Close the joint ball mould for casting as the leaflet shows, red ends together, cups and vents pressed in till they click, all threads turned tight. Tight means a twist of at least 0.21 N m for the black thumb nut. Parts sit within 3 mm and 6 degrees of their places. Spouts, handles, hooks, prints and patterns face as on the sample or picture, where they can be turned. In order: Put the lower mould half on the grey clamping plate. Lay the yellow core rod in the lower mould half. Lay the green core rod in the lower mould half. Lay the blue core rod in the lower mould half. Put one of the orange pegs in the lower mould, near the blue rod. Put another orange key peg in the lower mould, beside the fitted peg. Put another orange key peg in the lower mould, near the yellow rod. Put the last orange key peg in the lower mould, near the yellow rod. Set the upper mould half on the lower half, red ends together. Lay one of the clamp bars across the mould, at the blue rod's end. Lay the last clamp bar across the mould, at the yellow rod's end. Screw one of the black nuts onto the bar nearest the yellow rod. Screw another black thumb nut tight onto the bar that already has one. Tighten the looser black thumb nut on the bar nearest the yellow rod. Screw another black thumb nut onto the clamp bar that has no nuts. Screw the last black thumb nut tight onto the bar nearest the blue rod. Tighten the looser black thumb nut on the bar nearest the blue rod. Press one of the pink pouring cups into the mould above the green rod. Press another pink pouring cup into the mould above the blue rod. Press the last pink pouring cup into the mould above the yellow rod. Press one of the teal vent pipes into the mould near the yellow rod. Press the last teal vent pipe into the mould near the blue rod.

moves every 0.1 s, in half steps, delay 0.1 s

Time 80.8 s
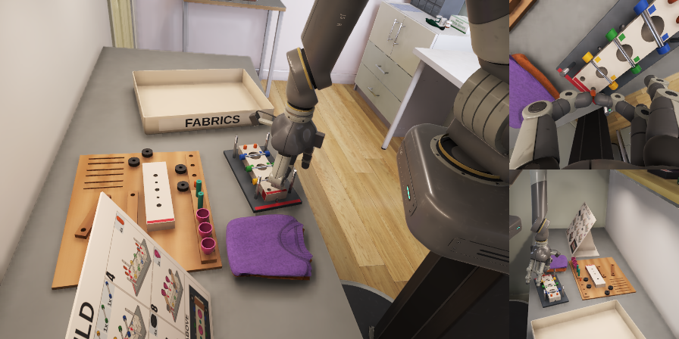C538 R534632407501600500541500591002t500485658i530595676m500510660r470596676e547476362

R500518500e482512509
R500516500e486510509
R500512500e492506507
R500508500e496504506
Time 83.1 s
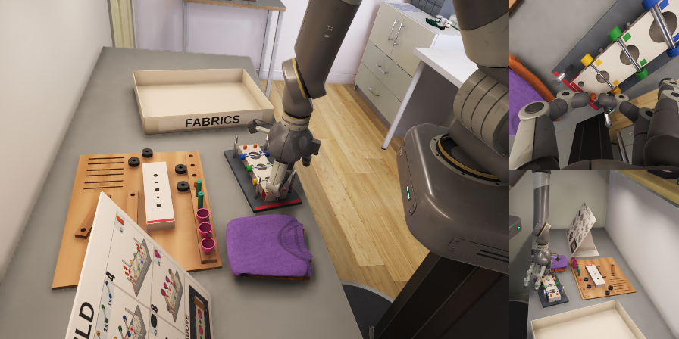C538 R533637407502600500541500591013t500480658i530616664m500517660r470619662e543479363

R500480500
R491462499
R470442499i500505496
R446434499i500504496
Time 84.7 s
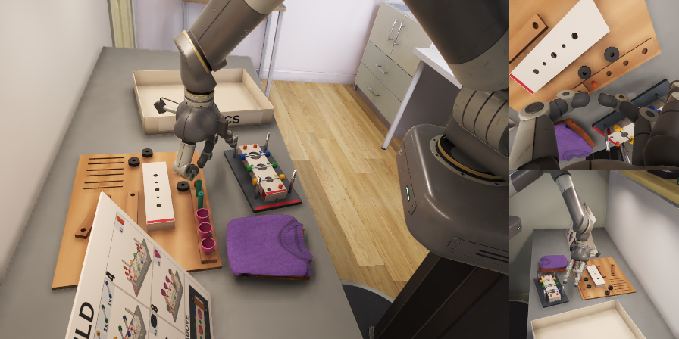C538 R483631406501600500540499592013t500480658i530625657m500517660r470624657e530496350

Re498502501
R503502501501500502500
hold
hold
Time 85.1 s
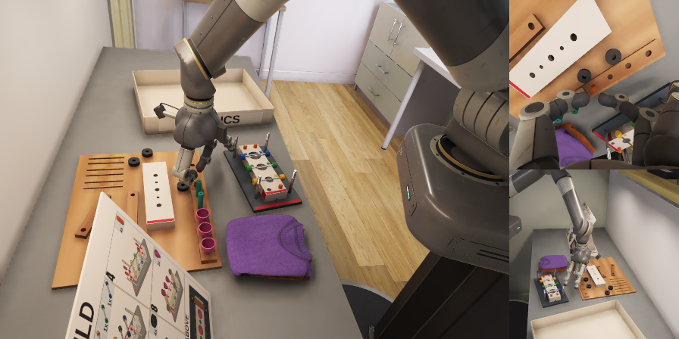C538 R483633406500600500540500592013t500480658i530625657m500517660r470624657e529497350

R500510500
R501520502
R501524504
R501524502
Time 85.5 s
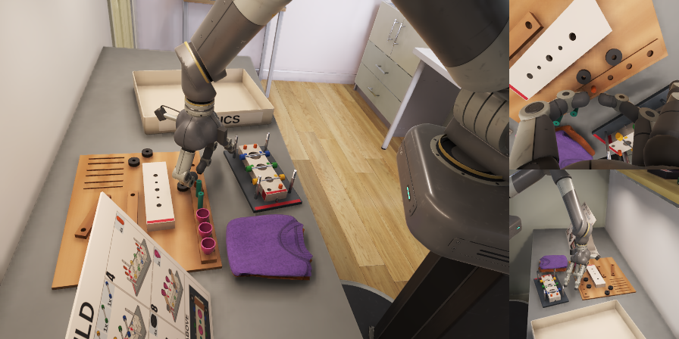C538 R483636406500600500540500592013t500480658i530625657m500517660r470624657e528498350

R502518499
R502512499
hold
hold
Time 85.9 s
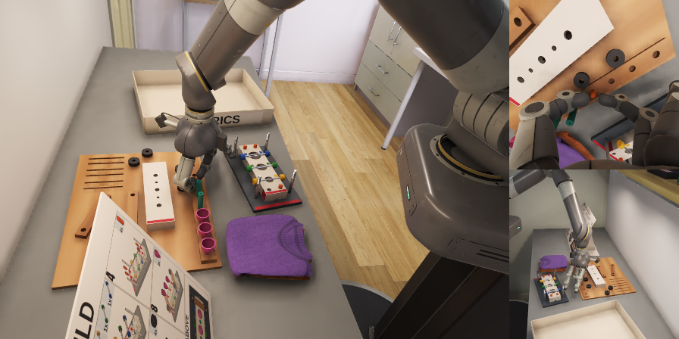C538 R483640407500600500540500592013t500480658i530625657m500517660r470624657e526501351

hold
Rt500505500m500495500
hold
Rt500505500m500495500
Rt500504500m500495500
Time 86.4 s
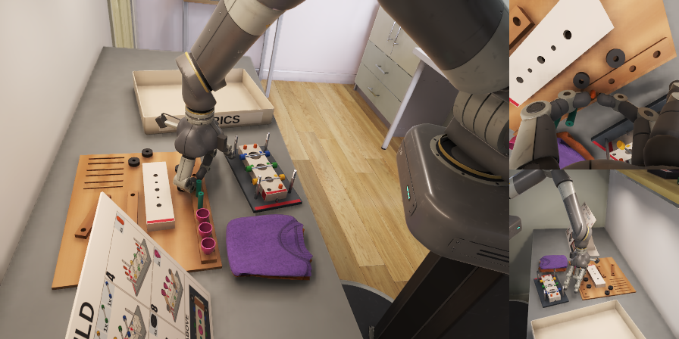C538 R483640407500600500540500592007t500483658i530625657m500514660r470624657e526501351

Rt500504500m500495500
Rt500499500m500499500
R500492500t500501498i500499501m500497497r500499501
R500478500t500503497i500493506m500494496r500493506
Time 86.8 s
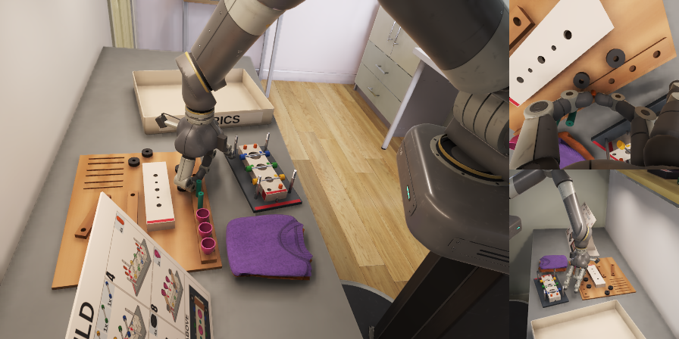C538 R483640407500600500540500592002t500486659i530625657m500511661r470624657e526501351

R504456500500494500500t500504497m500493496
R515432499500486500500i500492506r500492506
R529424498500470500500t500505497i500492506m500492496r500492506
R549430499500450500500i500492506r500492506
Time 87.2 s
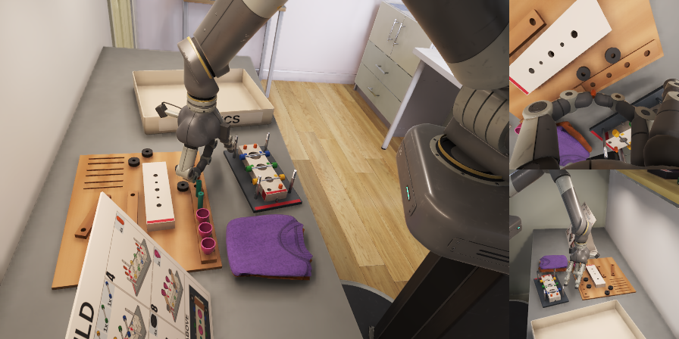C538 R484630406500600500535500594002t500485658i530618662m500511660r470618663e531494351

R559446497499438498500i500492505r500492505
R563464497499436498500i500492505r500492505
R563478497499436498500i500492505r500492505
R562486495499436498500i500492505r500492505
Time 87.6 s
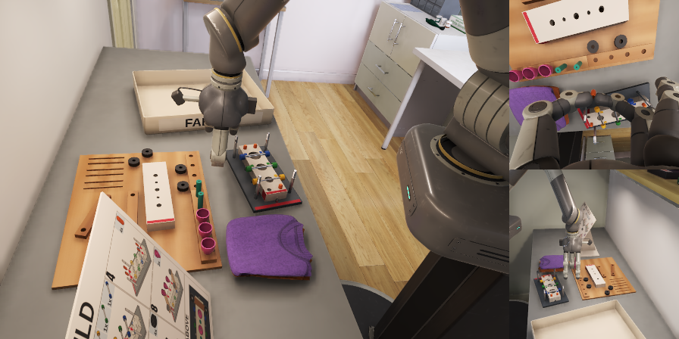C538 R496618406499600500493500600002t500485658i530608669m500511660r470608669e545478356

R562492495499436498500i500492505r500492505
R562498495499436498500i500493504r500494503
R561506496500436500500e535478523
R563516497502436499500e526484524
